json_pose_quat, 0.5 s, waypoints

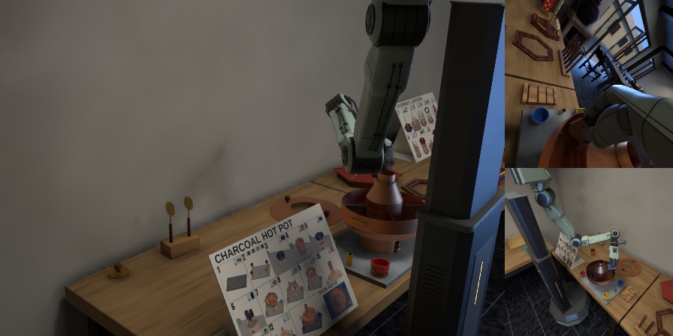R 297 -460 233, -19 9 -98, -73 -68 8, 0, tips 20 49 148, 30 65 150, 9 65 149, -13 51 67. Base. Camera -448 1199 872, 57 -75 -34, -79 -61 2
{"arm": {"position": [0.297, -0.460, 0.233], "rotation": [0.003, -0.911, 0.398, 0.107], "gripper": 0.000, "thumb": [0.020, 0.049, 0.148], "index": [0.030, 0.065, 0.150], "middle": [0.009, 0.065, 0.149], "ring": [-0.013, 0.051, 0.067]}, "base": [0.000, 0.000, 0.000]}

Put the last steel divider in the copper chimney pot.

{"arm": {"position": [0.297, -0.460, 0.227], "rotation": [0.001, -0.908, 0.405, 0.110], "gripper": 0.001, "thumb": [0.023, 0.073, 0.138], "index": [0.028, 0.052, 0.144], "middle": [0.007, 0.053, 0.143]}}
